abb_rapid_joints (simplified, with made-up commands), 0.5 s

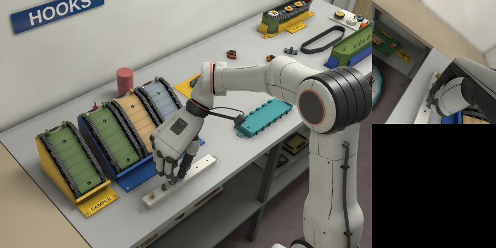R joints 29 13 112 14 84 -146, 490 -98 862, -1 0 -100, 26 97 0, 1, tips 21 50 177, 22 82 178, 9 62 103, -14 57 92, -30 55 83. Torso joints 395. Camera 83 585 1773, 37 -65 -67, -84 -54 6
MoveAbsJ [29.1,12.7,111.6,13.6,84.3,-146.1], v10, fine, tool0;
g_MoveTo 0.7;
Set_thumb [20.9,50.0,176.5];
Set_index [22.4,81.8,178.4];
Set_middle [9.3,62.3,103.3];
Set_ring [-14.4,57.2,91.9];
Set_little [-30.1,55.5,82.6];
Set_torso [395.5];

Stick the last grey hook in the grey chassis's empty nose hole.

MoveAbsJ [29.6,11.0,108.6,11.7,88.1,-143.4], v80, fine, tool0;
g_MoveTo 0.0;
Set_thumb [21.0,51.0,176.8];
Set_index [22.3,80.5,177.7];
Set_middle [9.3,62.1,103.0];
Set_ring [-14.5,57.4,91.8];
Set_little [-29.5,55.4,82.2];
